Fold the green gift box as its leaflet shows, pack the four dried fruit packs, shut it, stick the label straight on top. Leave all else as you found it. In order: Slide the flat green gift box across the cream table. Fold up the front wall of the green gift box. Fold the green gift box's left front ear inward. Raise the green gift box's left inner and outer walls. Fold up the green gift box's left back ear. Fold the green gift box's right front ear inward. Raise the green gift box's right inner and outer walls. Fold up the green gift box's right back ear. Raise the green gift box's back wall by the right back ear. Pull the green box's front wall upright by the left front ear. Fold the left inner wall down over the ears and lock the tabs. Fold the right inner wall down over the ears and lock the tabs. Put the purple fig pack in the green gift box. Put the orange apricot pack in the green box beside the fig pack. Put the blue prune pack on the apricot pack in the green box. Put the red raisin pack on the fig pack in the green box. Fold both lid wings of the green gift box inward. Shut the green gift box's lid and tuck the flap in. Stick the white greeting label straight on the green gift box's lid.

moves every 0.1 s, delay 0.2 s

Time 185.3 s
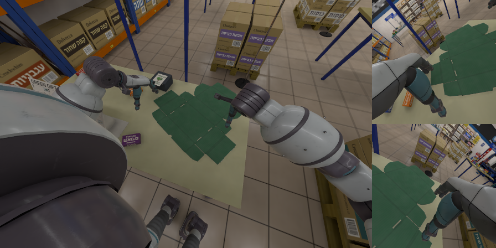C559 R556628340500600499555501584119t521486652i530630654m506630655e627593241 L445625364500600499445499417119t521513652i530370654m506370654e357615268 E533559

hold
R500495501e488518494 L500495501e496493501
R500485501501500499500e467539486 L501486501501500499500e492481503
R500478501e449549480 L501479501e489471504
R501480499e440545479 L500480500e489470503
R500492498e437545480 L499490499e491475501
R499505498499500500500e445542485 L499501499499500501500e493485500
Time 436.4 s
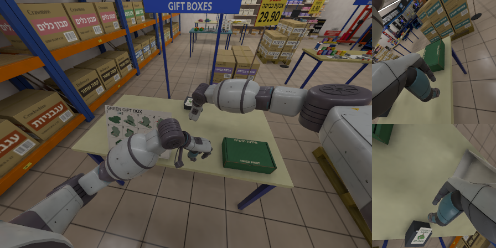C545 R514640418508555583458578452016t521533653i523583655m509554593e598554318 L512637326500600507404502471012t522465653i523419655m509446593e390630286 E508545

R490501507511486492500
R490502508511487492500 L500500500499500500500
R490504511512487493500
R491510520512488493500
R493517530511490493500
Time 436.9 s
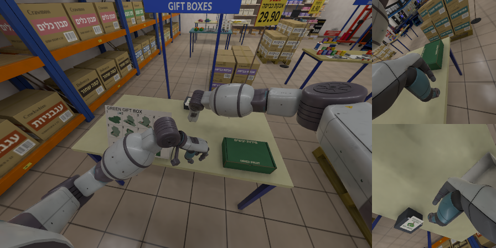C545 R508641422494538592480590462016t521533653i523583655m509554593e596553320 L509637324500600500405500468012t522465653i523419655m509446593e388630285 E508545

R495523540509493495500
R497527543507497497500
R499528542507499498500
R499527537507500498500e465524505
R500526532508501498500
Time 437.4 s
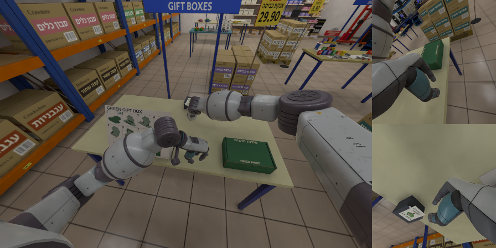C545 R505650440484524596493597475016t521533653i523583655m509554593e585561322 L509637324500600500405500468012t522465653i523419655m509446593e388630285 E508545

R500523527508501498500
R501517515506501498500
R501507506
hold
hold
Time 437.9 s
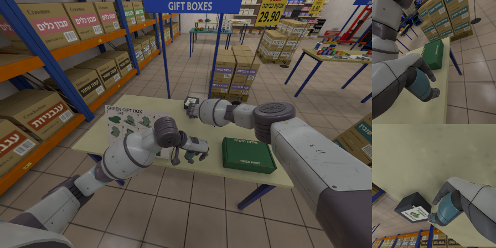C545 R505660452485513598496599487016t521533653i523583655m509554593e570573324 L509637324500600500405500468012t522465653i523419655m509446593e388630284 E508545

hold
hold
hold
R500500501
R500500501
hold
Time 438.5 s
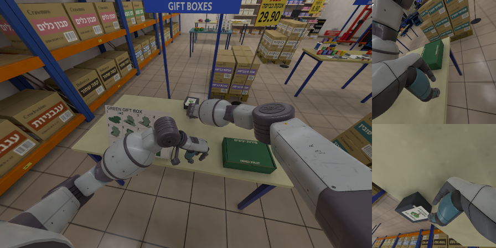C545 R505660453485513598496599487016t521533653i523583655m509554593e570573324 L509637324500600500405500468012t522465653i523419655m509446593e388630284 E508545

hold
R501502506t500503500i500497500
R501503512t500505500i500496500
R501503516i500496500
R501503516t500504500i501495500
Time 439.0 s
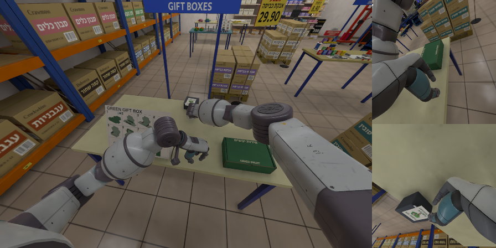C545 R505660455485512598496599487014t521534653i523582655m509554593e569574324 L509637324500600500405500468012t522465653i523419655m509446593e388630285 E508545

R501502516t500504500i501495500
R501501515t500504500i501495500
R500500516t500504500i500496500
R500500515t500504500i500496500
R499500510t499504500i500496500
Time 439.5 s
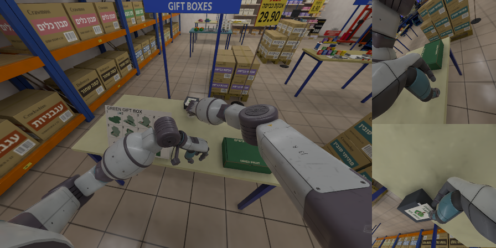C545 R505661462485513598496599487004t522541653i524575655m509554593e559576325 L509637324500600500405500468012t522465653i523419655m509446593e388630285 E508545

Rt500504500i501495500
Rt500505500i501495500
Rt500505500i501495500
Rt500505500i500496500
Rt500501500i500499500
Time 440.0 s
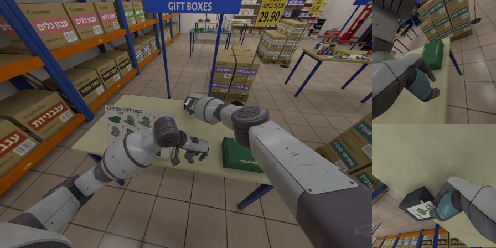C545 R505661466485512598496599487000t522547653i525568655m509554593e553578324 L509637324500600500405500468012t522465653i523419655m509446593e388630285 E508545

Rt501512495i502488495m500500498
Rt503523490i505477489m500499496
Rt504531485i506469484
R500499499t504530486m500500496
R500495499497501501500m500500496
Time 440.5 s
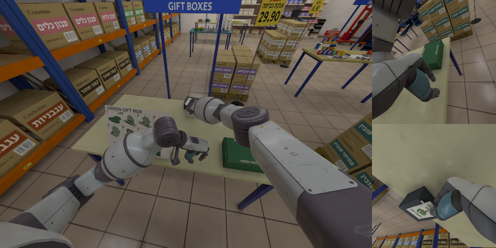C545 R505661466485512598496599487000t522550652i525565654m509554590e553578324 L509637324500600500405500468012t522465653i523419655m509446593e388630284 E508545

R500491499495500502500m500500496
R501487500494500502500t504528487m500500496
R501486500494500502500m500500496
R500483500493500502500m500500496
R499480500494500501500
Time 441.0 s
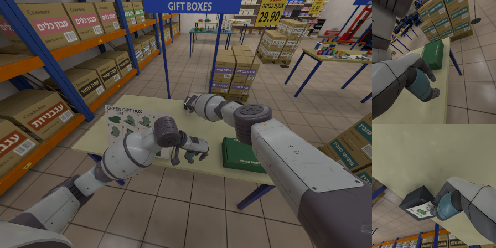C545 R505658466485518597494598481000t521551652i525565654m509554584e554576325 L509637324500600500405500468012t522465653i523419655m509446593e388630285 E508545

R499478500494500501500m500501497
R499479499495500502500e506484504
R501478500495500502500
R501478500495499501500m500501499
R501477500495499501500
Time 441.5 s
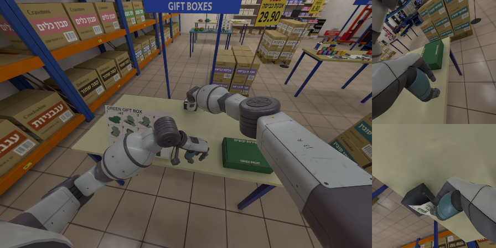C545 R505648465485528595491595471000t521551652i525565654m509555579e557569327 L509637324500600500405500468012t522465653i523419655m509446593e388630285 E508545

R500479499495500502500
R499487500
R499494500
hold
L500500500
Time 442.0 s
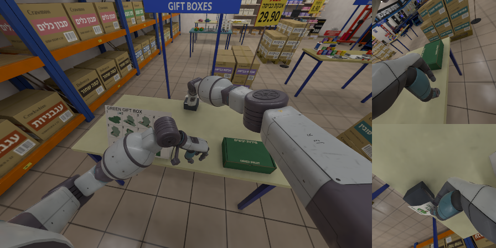C545 R505639465484534593489593464000t521551652i525565654m509555579e559563328 L509637324500600500405500468012t522465653i523419655m509446593e388630285 E508545

hold
hold
hold
hold
R501500500
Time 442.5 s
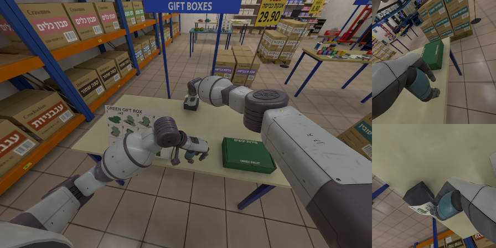C545 R505639465484534593489593464000t521551652i525565654m509556579e559563328 L509637324500600500405500468012t522465653i523419655m509446593e388630285 E508545

hold
hold
hold
R500491483498502506500
R500482465496504512500e556479494
R503474454496506516500e568475490 L501500500
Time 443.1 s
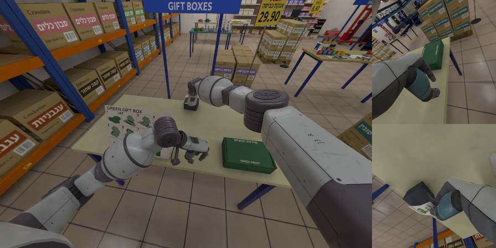C545 R505639465484534593488593464000t521551652i525565654m509556579e560563328 L509637324500600500405500468012t522465653i523419655m509446593e388630285 E508545

R503474452495505517500e562480486
R508479453495504515500e560487483 L500501500
R515483455496503512500e558489480
R525491458497501507500e555492477
R534494462498499504500e551493475 L501499501
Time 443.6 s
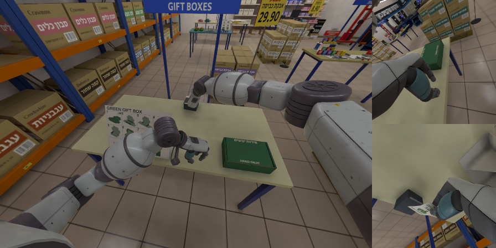C545 R507628443484536592462584460000t521551652i525565654m509556579e588553323 L509637324500600500405500468012t522465653i523419655m509446593e388630285 E508545

R539498463498498501500e548494473
R540500463498497501500e546495472
R539501463 L500501501
R539500464498498500500
R539500464498498500500
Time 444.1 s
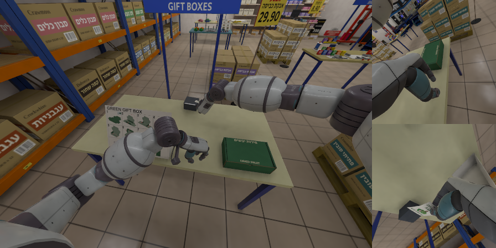C545 R524626423481538590459580457000t521551652i525565654m509556579e614550310 L510637324500600500405500468012t522465653i523419655m509446593e388630285 E508545

R539499464498498500500e539495466
R539500463499498500500e538494464
R539499464499498500500e536495463
R539499464498498500500e534496461 L500499501
R539500464498498501500e532497459 L500500501
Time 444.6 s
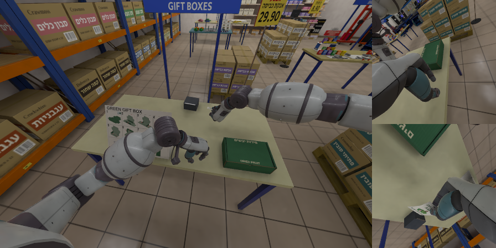C545 R543626404478540589460580454000t521551652i525565654m509556579e634547293 L510637324500600500405500468012t522465653i523419655m509446593e388630285 E508545

R539500464498498501500e530497458
R539501463e529498456 L500501500
R538501463499498500500e527499456
R538501464499498500500e524499455 L500499501
R538502465498498500500e522499454
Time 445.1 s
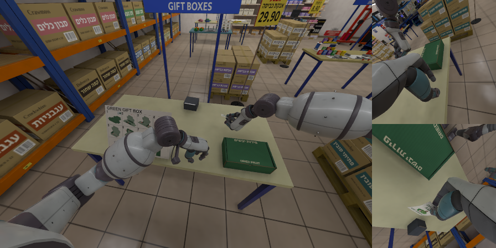C545 R562626386476542587460578451000t521551652i525565654m509556579e650546272 L510637325500600500405500468012t522465653i523419655m509446593e388630285 E508545

R538501465e520498453
R538503464498498500500t505528487 L500502500
R538502464 L502501502
R539501465499498500500 L512500514500504500500
R536503466 L525501528500508500500
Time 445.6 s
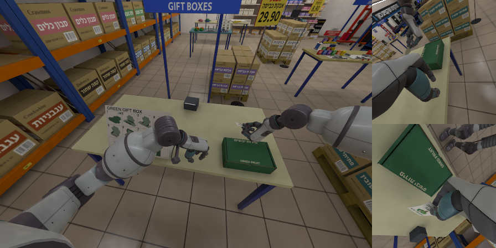C545 R582627368473544586462577448000t522551652i525565654m509556579e661546249 L510637325500600500405500468012t522465653i523419655m509446593e388630285 E508545

R529510472499499501500 L533503540500510500500
R518518478 L536503545500510500500
R507523482499499500500 L536503546500510500500
R500523484 L535501546501509500500
R497522484 L536502544501510500500
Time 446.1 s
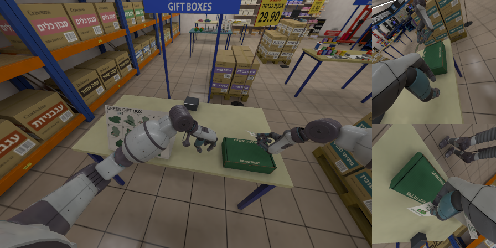C545 R595632353471545585462576447000t522551652i525565654m509556579e666547229 L523638341500600499402500481012t522465653i523419655m509446593e400628297 E508545

R498521484 L538503542501510500500
R498518485e501500495 L542504538501510499500
R498516486 L546505533501510499500
R498514487 L551507526501510500500
R498512488 L554507520501510500500
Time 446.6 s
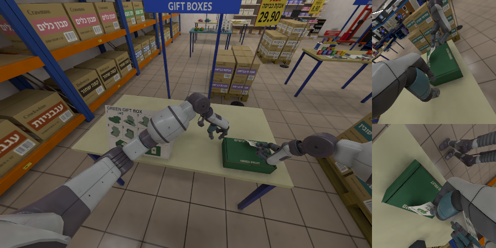C545 R594642345471545584463576447000t522551652i525565654m509556579e666548225 L543640362500600499400500499012t522465653i523419655m509446593e422621312 E508545

R498513488 L556509514501509500500
R498512488 L553509512501509499500
R499507492 L536506507501506499500
L515503503
R499500500
